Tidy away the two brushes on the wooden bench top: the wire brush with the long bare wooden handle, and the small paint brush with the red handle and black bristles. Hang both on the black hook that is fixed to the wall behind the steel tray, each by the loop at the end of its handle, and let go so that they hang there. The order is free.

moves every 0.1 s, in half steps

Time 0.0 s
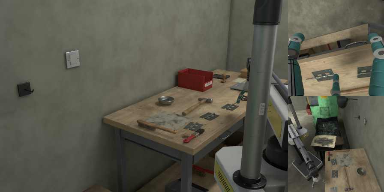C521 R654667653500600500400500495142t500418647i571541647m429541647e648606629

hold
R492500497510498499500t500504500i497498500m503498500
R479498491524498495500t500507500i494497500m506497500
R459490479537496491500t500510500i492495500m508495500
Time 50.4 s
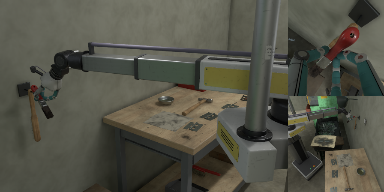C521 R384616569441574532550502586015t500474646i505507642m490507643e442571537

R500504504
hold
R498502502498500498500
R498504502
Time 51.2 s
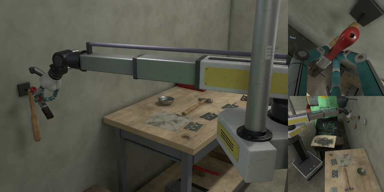C521 R383618570444577530550503587015t500474646i505507642m490507643e439571539

hold
hold
hold
R498500500496502500500
R494502499490508501500
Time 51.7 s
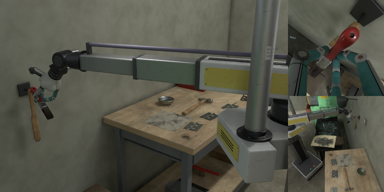C521 R383618570444577530550503586015t500474646i505507642m490507643e439571540

R492504499488514501500
R490504497488514501500
R490506497486514502500
R492506497486512502500
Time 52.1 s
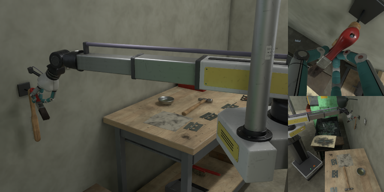C521 R381619569446579528558512580015t500474646i505507642m490507643e436571540

R492506499488510501500
R492506501490506499500
R493508505490502497500
R495508507490498497500
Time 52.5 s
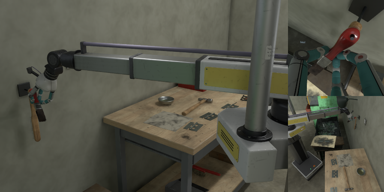C521 R379621570447582524562518576015t500474646i504507642m490507643e433571543

R495508507492496497500
R495508509493494495500m499486496
R495508511497492494500
R496508513501490494500
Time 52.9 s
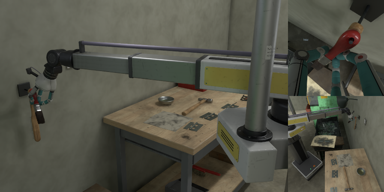C521 R378622571449584518560519578015t500474646i504507641m489506643e431571547

R498506512505488491500i501480494
R499506512509488491500
R499504512511488491500i503481496m501486495
R499504512511488491500
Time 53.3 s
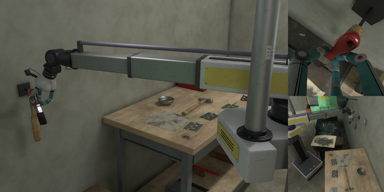C521 R378623573452586519554511584015t500474647i503506641m488506643e429571549

R498504512511488491500
R498504514513490490500
R498504514515492490500
R498502512515492490500i505482498m502486494
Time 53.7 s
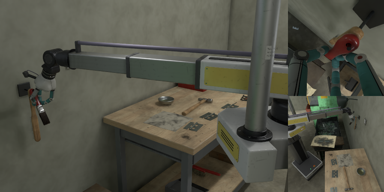C521 R378624575456587524547500588015t500474647i502506640m488506643e427571548

R496502513515494488500
R496502515515496488500
R496502513515496488500
R496502513512496486500i507483498m504485493
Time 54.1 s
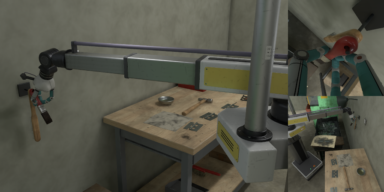C521 R378624578462587531543487589015t500474647i501506640m487506644e423571547

R496500513512498486500
R494502513510502487500
R491502511507506491500
R489502509501508494500i508484500
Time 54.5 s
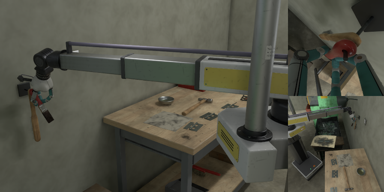C521 R377624580469587538542476588015t500473647i500505639m488506644e418571545

R487504508494508501500
R487506506490508503500
R488506503489508505500
R490504503487506506500t500529483i500488496m505484492
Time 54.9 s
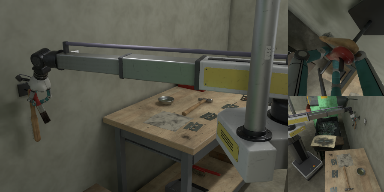C521 R375625581470589535546481587016t500477645i510497643m488508643e415571548

R492502503485506508500i494496496m506481491
R490502503483504510500i493499496m506480491
R492502503481504512500t500526486i493500497m506479491
R496500502483502510500
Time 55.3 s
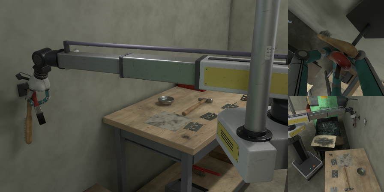C521 R372626581465590526550494587015t500478644i509496642m488510643e415571553

hold
R500500502i495500498m507478491
hold
hold
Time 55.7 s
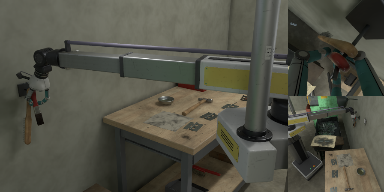C521 R372626581464590523550498587015t500478645i508497642m488510643e416571554

hold
hold
Rt500520490i497499499m508485493
Rt500507497i499500499m503495498
